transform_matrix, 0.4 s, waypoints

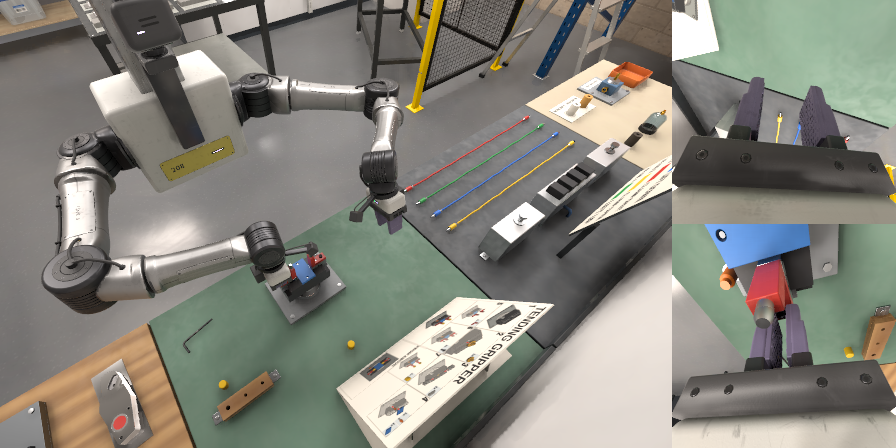R 514 -2 131, 0 0 -100, 100 -8 0, 9. L 580 311 195, 32 4 -95, -94 8 -32, 38. Base. Camera 893 -89 868, -47 34 -81, 59 81 0
right matrix: 0.077 0.997 0.003 0.514 0.997 -0.077 0.001 -0.002 0.001 0.003 -1.000 0.131; gripper: 0.009
left matrix: -0.061 -0.944 0.323 0.580 -0.996 0.079 0.043 0.311 -0.066 -0.319 -0.945 0.195; gripper: 0.038
base: 0.000 0.000 0.000

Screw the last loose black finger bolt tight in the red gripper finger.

right matrix: 0.870 0.493 0.003 0.505 0.493 -0.870 -0.002 0.005 0.001 0.003 -1.000 0.131; gripper: 0.000
left matrix: -0.061 -0.944 0.324 0.580 -0.996 0.079 0.043 0.311 -0.066 -0.320 -0.945 0.196
